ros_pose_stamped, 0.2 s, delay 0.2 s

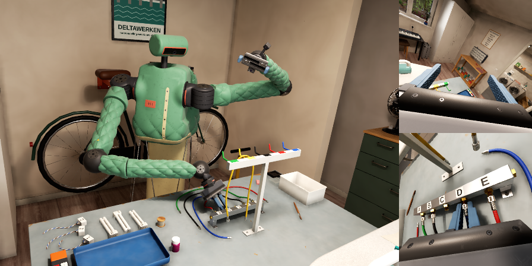R 549 457 42, 29 65 -71, 59 -70 -40, 12. L 448 501 686, 99 -11 -7, -9 -95 29, 110. Camera 1736 471 784, -94 -13 -31, -16 98 8
right_pose: {position: {x: 0.5493, y: 0.4568, z: 0.0423}, orientation: {x: -0.888, y: -0.253, z: -0.247, w: 0.293}}
right_gripper: {position: 0.0120}
left_pose: {position: {x: 0.4483, y: 0.5006, z: 0.6861}, orientation: {x: 0.729, y: 0.067, z: 0.667, w: 0.138}}
left_gripper: {position: 0.1100}

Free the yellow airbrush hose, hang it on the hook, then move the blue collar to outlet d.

right_pose: {position: {x: 0.5503, y: 0.4561, z: 0.0429}, orientation: {x: -0.866, y: -0.181, z: -0.180, w: 0.429}}
right_gripper: {position: 0.0000}
left_pose: {position: {x: 0.4478, y: 0.5014, z: 0.6860}, orientation: {x: 0.729, y: 0.067, z: 0.667, w: 0.139}}
